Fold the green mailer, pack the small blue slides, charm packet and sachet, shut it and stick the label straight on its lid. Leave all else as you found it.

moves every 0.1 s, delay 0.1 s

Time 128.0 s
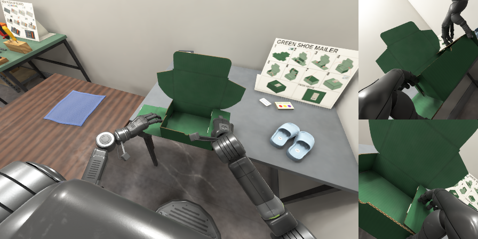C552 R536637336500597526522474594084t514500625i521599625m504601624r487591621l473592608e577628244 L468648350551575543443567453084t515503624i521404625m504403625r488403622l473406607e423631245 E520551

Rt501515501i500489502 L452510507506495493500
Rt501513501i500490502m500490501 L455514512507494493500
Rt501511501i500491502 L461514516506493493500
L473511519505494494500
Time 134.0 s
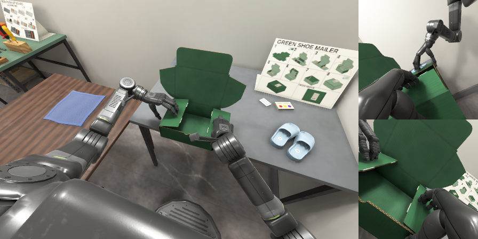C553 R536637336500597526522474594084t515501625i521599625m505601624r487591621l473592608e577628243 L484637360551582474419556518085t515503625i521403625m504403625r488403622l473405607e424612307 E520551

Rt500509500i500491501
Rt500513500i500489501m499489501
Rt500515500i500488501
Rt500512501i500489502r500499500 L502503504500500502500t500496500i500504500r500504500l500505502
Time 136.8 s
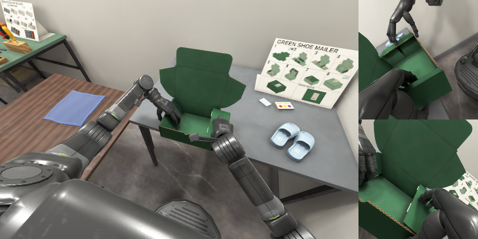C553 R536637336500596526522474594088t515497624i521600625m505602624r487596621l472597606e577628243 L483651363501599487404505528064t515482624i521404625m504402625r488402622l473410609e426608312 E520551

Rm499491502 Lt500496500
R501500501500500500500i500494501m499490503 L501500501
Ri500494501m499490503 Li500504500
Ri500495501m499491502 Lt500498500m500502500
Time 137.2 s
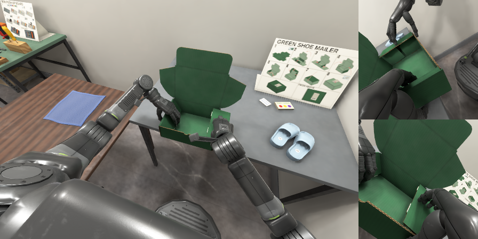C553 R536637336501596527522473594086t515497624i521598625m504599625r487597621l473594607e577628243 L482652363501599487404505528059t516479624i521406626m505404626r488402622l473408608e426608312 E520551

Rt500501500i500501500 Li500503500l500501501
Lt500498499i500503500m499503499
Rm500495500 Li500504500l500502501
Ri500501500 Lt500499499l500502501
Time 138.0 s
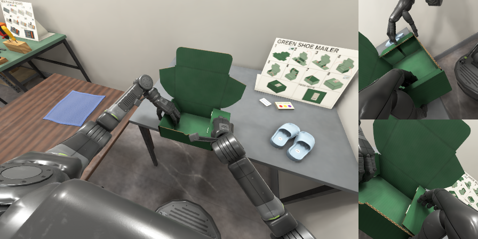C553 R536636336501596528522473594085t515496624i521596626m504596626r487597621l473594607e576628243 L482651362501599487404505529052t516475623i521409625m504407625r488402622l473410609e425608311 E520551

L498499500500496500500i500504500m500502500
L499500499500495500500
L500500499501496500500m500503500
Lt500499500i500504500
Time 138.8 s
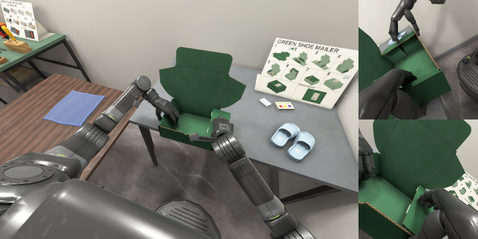C553 R536636336501596527522474594084t515497624i521597625m504596625r487597621l473594607e576628243 L481651362502599487403505524047t516473623i521412625m504410625r488402622l473410609e423609310 E520551

Lt499499500
Rt499503500m500497501 Lt499499500i500503500
Ri500500501 Lt500499500i500503500
Lt500499500m500503500
Rt499502500 Lt500499500i500503500
Li500503500
Rm500497501 Lt500499500i500503500
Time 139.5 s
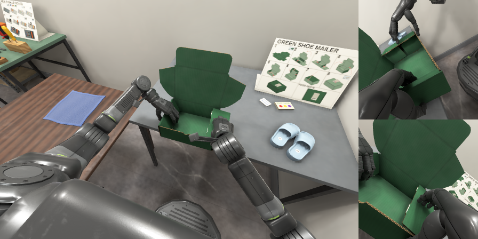C553 R536636336501596527522473594084t515498624i521597626m504596625r487597621l473594607e576628243 L481651362502599487403505524044t515471623i521413625m504411625r488402622l473410609e423609310 E520551

Li500503500
Rm499498501 Lt500499500m500503500
Li500503500
Lt500499500
Lt500499500i500504501
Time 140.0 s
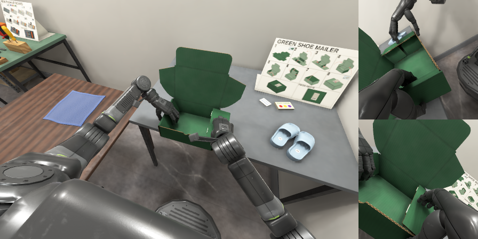C553 R536636336501596527522473594084t515497624i521597626m504596626r487597621l473594607e576628243 L481651362502599487403505524041t516470623i521415625m504412625r488402622l473410609e424609310 E520551

Rm500498500 Lt500497499i500504500m500503499
Rt499501501 Lt500496499i500505500m500503500r500501500
Lt500496499m500503500
Lt500496499i500505500m500503500
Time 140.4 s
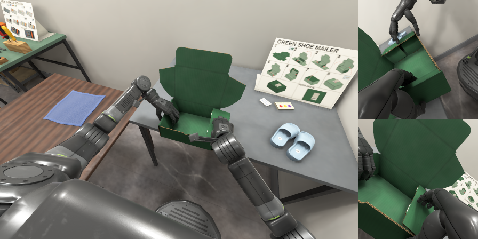C553 R536636336501596527522473594084t515497624i521597626m504596625r487597621l473594607e576628243 L481651362502599487403505524037t516467623i521417625m504414625r488402622l473410609e424609310 E520551

Rt500502500m500499500 Lt500495499i500506500m500503500r500501500l499500500
Lt500494498i500506499m500504499
Ri500500499 Lt501492498i500506499r500502500
Lt501491497i500507499m500504499
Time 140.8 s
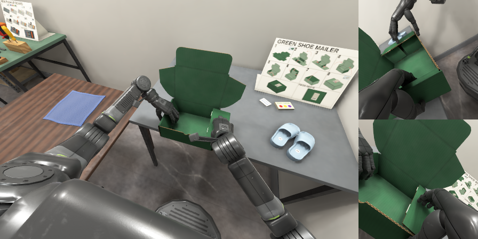C553 R536636336501596527522473594084t515497625i521597626m504596625r487597621l473595607e576628243 L481652362502599487403505524032t516465622i521419626m504417625r488403622l473411609e424609310 E520551

Rt500501500 Lt501490497r500502500
Lt501489497i499507500m500503500r500502500
Rm500498501 Lt501489496m500503500r500502500
Rm500498501 Lt501488496i500507499m500504500r500503500
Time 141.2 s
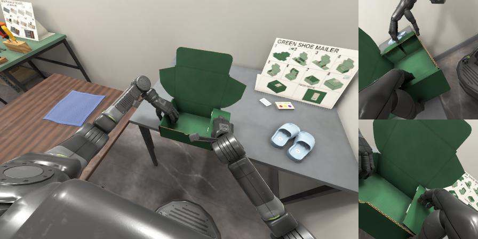C553 R536636336501596527522473594084t514497624i521597625m504597625r487597621l473595607e577628243 L481652362502599487403505524024t516462622i521424625m504421624r488406622l473412610e424608310 E520551

Lt501487496i500508499m500504500
Ri500500501 Lt501487496r500503500
Rt500499500 Lt501487495i500508499m500503500r500503500l500499500
Lt501485493i500508498m500504499r500503500
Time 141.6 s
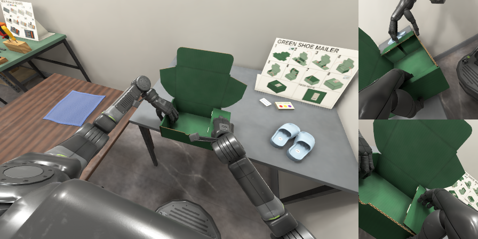C553 R536636336501596527522473594084t515498624i521597625m503598625r487597621l473595607e577628243 L481652362502599487403505524016t516458621i521428625m504425624r488409622l473412610e424608310 E520551

Rm501496501 Lt501484493i500508498m500504499r500503500
Lt501483493m500504499r500504500l500502500
Li500506499r500504500l500502501
R500503499 L502498499t501482492i500508499m500503500r500504500l500502501
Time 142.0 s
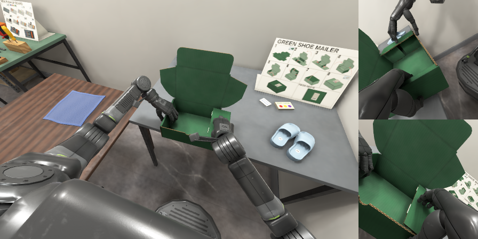C553 R537636336501596527523473594085t514497624i521597626m503598625r487597621l473595607e577628243 L481652362501599488403504525010t516455621i521431624m504429623r488413622l473411609e424608310 E520551

R500505499m501495501 L504498497499499499500t502481491i500509498m500504500r500504500l500502501
R500507499 L505498496499498499500t502479489i499510497r500504500l500502500
R499508499 Lt502477489i499510497m500504499r500504500l500501500
R499509499m502494500 Lt502476488r500505499l500499500
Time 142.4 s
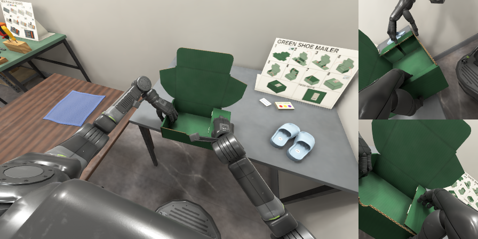C553 R537636336501596528523472593085t514497624i521597626m503598625r487597621l473595607e577628243 L481652361501599487403504524007t516455621i521434624m504432624r488418622l473414610e423609310 E520551

Lt502475487m500503499r500505499l499497499
Rm503493501 Lt503474485i500509497r500505499
Lt503473485i500510497m500504499r500504500
R498508498i500499499 Lt503472484r500504500
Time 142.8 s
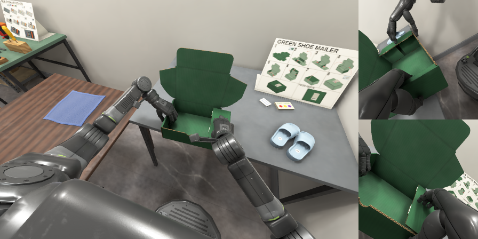C553 R537637337501596529523471593085t514497624i521597626m503598624r487597621l473595607e577628242 L481652361501599487403504524004t516454622i520435624m504434623r488423621l473414610e423609310 E520551

Lt503471483i500511497r500504500
Rm503492501 Lr500504500
Lt504470481i500512496m501504498r500504500
Rm503491502 Lt504469481m501505498r500504500
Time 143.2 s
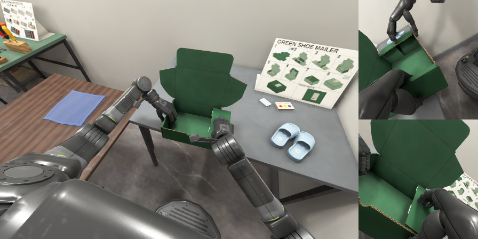C553 R537637336502596529523471593085t514497624i521597625m503598625r487597621l473595607e577629242 L481652361501599487403504524004t516454622i521436624m504434623r488429621l473415610e423609310 E520551

Ri500499501 Lt504468480i500513496r500504500
Lr500504499
Rm503490502 Lr500504499
hold
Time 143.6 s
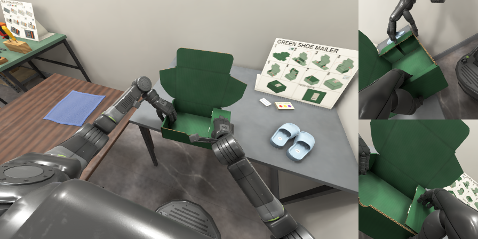C553 R537637337502596529523471593085t514497624i521596625m504598625r487597621l472595607e577629242 L481652361501599487403504524004t516454622i521436624m505434623r488434620l473415610e423609310 E520551

hold
Rm503490501
Rm503489501 Li499512496
hold
Ri499500500
Rm503489501
hold
Ll498497499
Rm503488501
hold
Ri501501500 Ll499497499
hold
L504500500t503472484i500510497m500504499r500502500l500497499
Rm503487501 L504506500t502477487i500506498m500502499r500501500l500496499
L504512500t501480490i500504499m500501500
Ri500499500 L503517500t500483492i500502499m499500500r500501500
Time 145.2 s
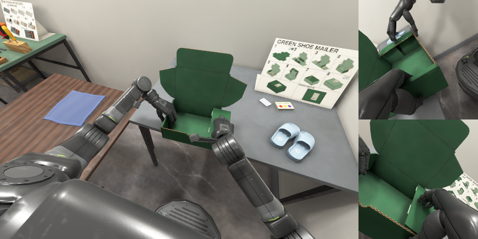C553 R537637337502596529523471593085t514497624i521597625m504598625r487597621l472596607e577629242 L481652362501599487403504524004t516454622i521436624m504434623r488434621l473414610e423609310 E520551

L503520500t501483492i499506498
Rm502486500 L503521499t501485493
Rm501485500 L503520499t500485494i500505499m500500501
Lt500486494m501499500
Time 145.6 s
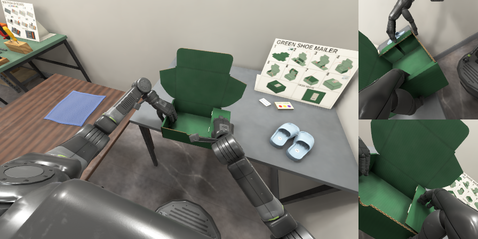C552 R537637337502596529523471593085t514497624i521597625m505598625r487597621l472596607e577629244 L482654363503599490403505525005t517455622i521436624m504434623r488434621l472410609e424609311 E520551

L502518498i500504499
Rm501485500 L502518498
L502519498
Lt499486494
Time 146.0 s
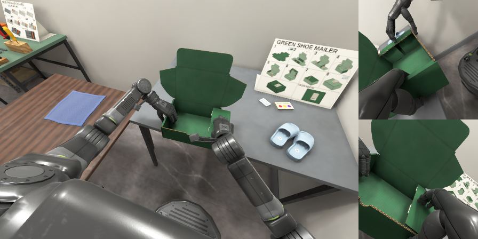C552 R537637338502596530523471593085t514497624i521596625m505598625r487597621l472596607e577629244 L482654363503600491403506525006t518456622i521436624m504433623r488434621l472410609e424610310 E520551

Rm500485500 Li500503499
hold
hold
Rm500485501
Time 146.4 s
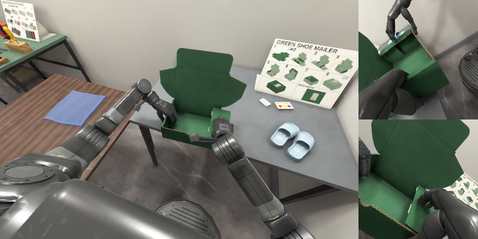C552 R537637338501596530523471593085t514497624i521596625m505597625r487597621l472596607e577629244 L482654364504600492403506525006t518456622i521436623m505433623r488434621l472410609e424610310 E520551

R499508499t501499500i500502500m500487501r500502500l500503499 Lt499483492i499505499m500501500r500501500
R500504498 L502512497495498505500t502471484i499511497m500504499r500503500l501501500
R500498496497500501500i500501500 L502506496496498508500t503466479i499515495m500506498r500504499
R501493494497498500500m500487501 L502501496497498509500t503466478l500501500
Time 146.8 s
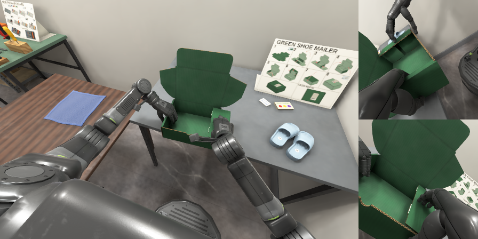C552 R537637337501596529522471593086t515496624i521598625m504597625r487598622l472598606e577628244 L482654363502600492403504524005t518455622i521436624m505434623r488435621l472411609e424610310 E520551

R502489492497496499500m500492500 L503498496497498508500i500516494m500506498r500505499l500502501
R504485491495491498500m500498500 L502497497t504467479i500518494
R505485491493486497500m500505500 Li499519493
R506490494493482497500m500509500 L500500498498500502500r501507498l500499500
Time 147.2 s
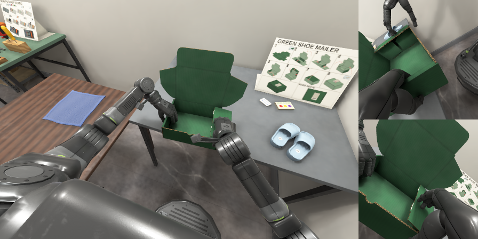C553 R537632333501597525516475596081t515496624i521598625m504586626r487599622l472599605e579627243 L482653361494599491403496523004t518453622i521435624m504433623r487433622l472413610e423609309 E520551

R505495497495480498500m500510499
R506497500497480500500m500508499e527486502 L500500499
R506498500497480500500
R506498500497480500500
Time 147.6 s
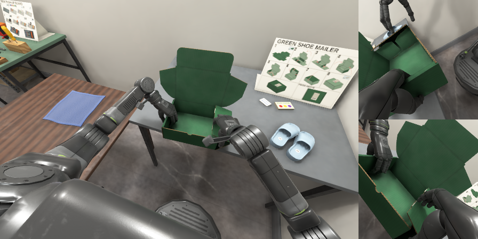C553 R539630331499598518489482598086t515496624i521598625m504596625r487599622l472599605e588622246 L482653361493599490403496523004t517453622i520435624m504433624r488433622l472413610e423609309 E520551

R505498499497480500500
R506499500498480500500
R507500501499480501500
R509501503500480502500
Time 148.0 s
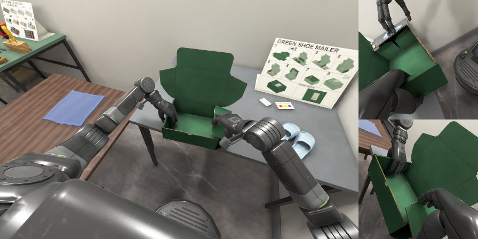C553 R541629332495599513462486591087t515496624i521598625m504598625r487599622l472599605e597616247 L482653361493599490403496523004t517453622i520435624m504433624r488433622l472413610e423609309 E520551

R510501503501480502500
R511500504502480502500
R511501504503480502500
R510501504503480503500
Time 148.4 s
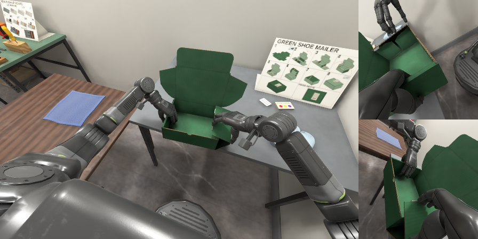C553 R545630333490599512438484577087t515496624i521598625m504598625r487599622l472599605e604611247 L482653361493599490403496523004t517453622i520435624m504433624r488433622l472413610e423609309 E520551

R510501504502480503500
R509504506502482506500
R508507508501483509500
R507510509500484512500
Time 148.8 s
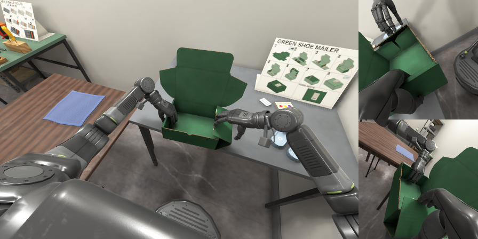C553 R548631336481597512420478556087t515496624i521598625m504598625r487599622l472599605e606607249 L482653361493599490403496523004t517453622i520435624m504433624r488433622l472413610e423609309 E520551

R507510510500485513500
R507511510500485513500m499500500
R505510511501485513500
R495508510501490511500 Lm500508497
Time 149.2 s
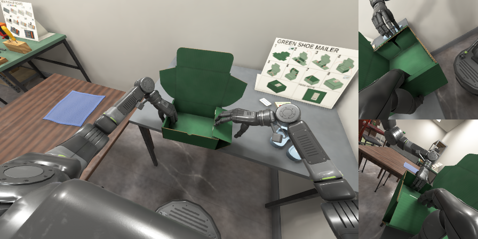C553 R551635340462592505415463538087t515496624i521598625m504599625r487599622l472599605e601608255 L482653361493599490403496523004t517453622i520435624m504433624r488433622l472413610e423609309 E520551

R482506509501495509500
R474505508501498506500
R472504507502500504500
R477503505501501502500
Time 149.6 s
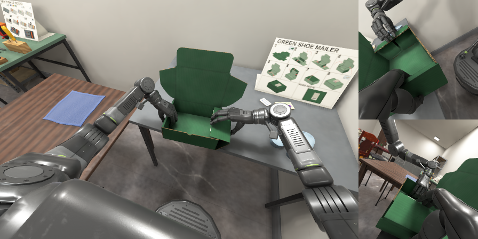C553 R544638344449586502418450529087t515496624i521598625m504598625r487599622l472599605e593608262 L482653361493599490403496523004t517453622i520435624m504433623r488433622l472413610e423609309 E520551

R483502504
R491501502t500503501
Rt500505501
Rt499508502
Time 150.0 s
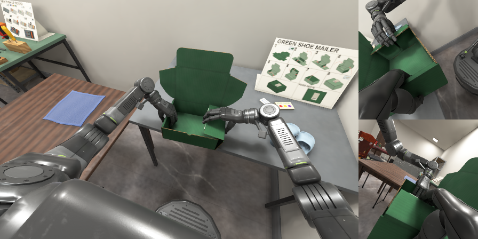C553 R538639346448585503419449529093t516490623i521599625m504598625r487599621l472599605e589610264 L481653361493599490403496523004t517453622i520435624m504434623r488433622l472413610e423609309 E520551

Rt499509502
R500499499501500502500t499508502m500497500r500497500
R505497500502500506500t500506501m500492500r500492500l500496502
R510495500504501512500t500505501m500488500r500499500l500492503
R509494500504501514500m500488500r500501500l500491503
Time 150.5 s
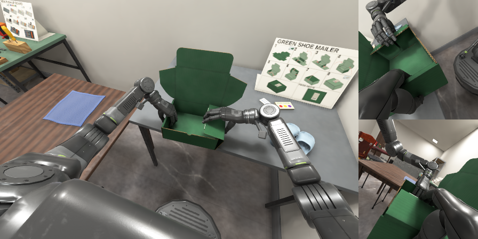C553 R537638346447585504419448528093t515490623i521599625m504597625r487598621l472599605e589610264 L481653361493599490403496523004t517453622i520435624m504434623r488433622l472413610e423609309 E520551

R505495500504502513500t500522503i499492501m500499500r500497500l500497501
R500496499502501508500t501542502i499482502m501497500r500495501l500501500
R497498499500500502500t502559497i499475501m501492499r500493501
R495499500499499496500i500479501m500490499
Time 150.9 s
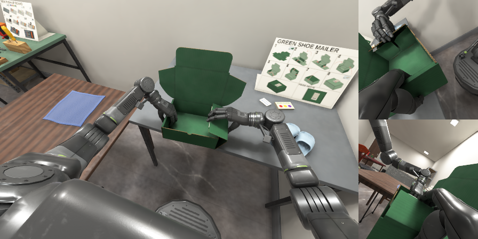C553 R540637346434575508429434527088t515489623i521594626m504591625r487595621l472594607e588612263 L481653361493599490403495523004t517453622i520435624m504434623r488434621l472413610e423609309 E520551

R493500501498499493500t504556495i500480499m500490498r500495500l500497501 Li501517494r500504499
R492501500498499490500i499481499r500495500 Lt505464477m500504499
R492502500497499488500i499481499m500491498r500494500
R492502500497498487500t504549495m500491499r501493500l500498501 Li499515494
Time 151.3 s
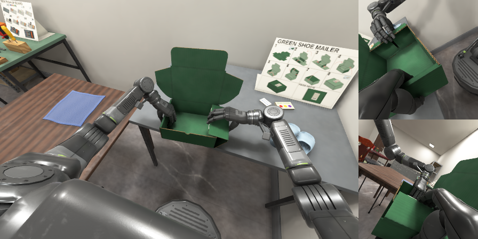C553 R540638346444583504421445528075t514498624i521589626m504587625r487592622l472593608e589610264 L480653361492599489403494523004t518455623i521437624m504436623r488436621l472412610e423608309 E520551

R492501500497498487500
R492502499497498489500t504545495i500480500r501492500l500497501
R494503499497499491500 Li500516494
R496502498497499494500
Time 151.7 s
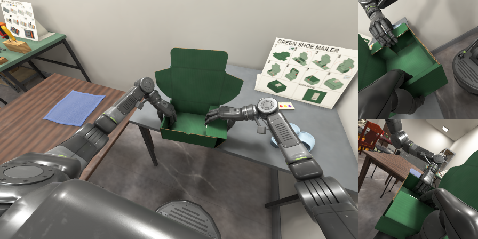C553 R539640346461592500411463528071t515502625i521590626m504587625r488591622l472594607e591606267 L480654361492599489403494523004t518455623i520437624m504436623r488436621l472412610e423609309 E520551

R497502498i499478500m500491499r500492500l500494502
hold
hold
R500501498498496498500t502535497i500482500m500493499r500494500l500495502
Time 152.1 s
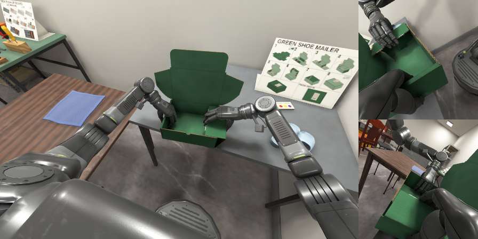C553 R539640346465594499410467528071t515502625i521591626m504586625r487591622l472595607e590606268 L481654361492599489403494523004t518455623i521437624m504436623r488436621l472412610e423609309 E520551

R501500499497493496500t501513501i500493501m500497500r500498500l500498501
R502500497497493495500t500499500i501500500m500501500r500501500l500501500
R502499495497496495500t499499500i500501500r501502500l501501500
R502500493497498494500t499499500i500501500m500503500r501503500l501502499
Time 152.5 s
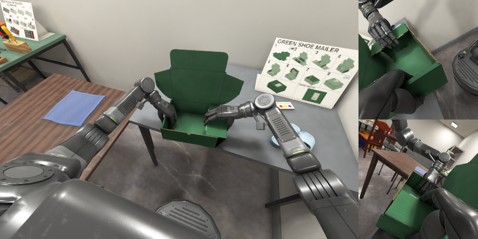C553 R540640346467594496408469522073t517501625i520593626m503586625r487591622l472595607e589603270 L481654361492599489403495523004t518454623i521436624m504435623r488436621l472412610e423609309 E520551

R504498494498499494500t499499500i500500501m500503500r500503500l501502499
R506496495499499495500i501500501m500503500r500503500l500502499 Lt503465477i500518493m501506498
R508494495t499500501
R511492495
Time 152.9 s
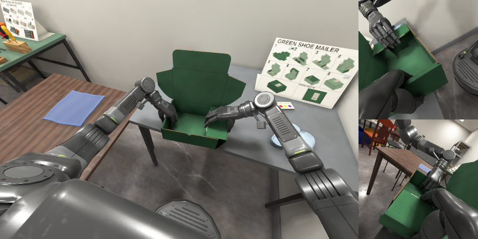C553 R541640344473596493406475522081t516497624i520597626m503590625r488594622l472598606e591603270 L482653360492599489403495523004t518453622i521435624m504434623r488435621l472412610e423609309 E520551

R513491495500499501500t499501501i501496501
R514490495501500504500i502495501e510496496
R514490495501501506500t499504500
R514490495502501507500t499504501i501499500m501499500r500497500l500498501
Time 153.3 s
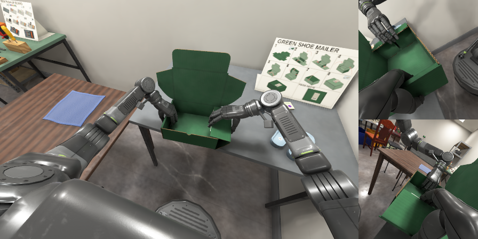C553 R545637343473596493406475521085t516494625i520599626m503591625r488595622l472599605e594602268 L482653361492599489403495523004t518453622i522435624m505434623r488434621l472412610e423609309 E520551

R512490496502500507500t500510502i500498501m501497500r500495500l500493503
R508493497501500504500t501512502i499496501m501496500
Rt501509501
Rt501508501i500494501r500498500
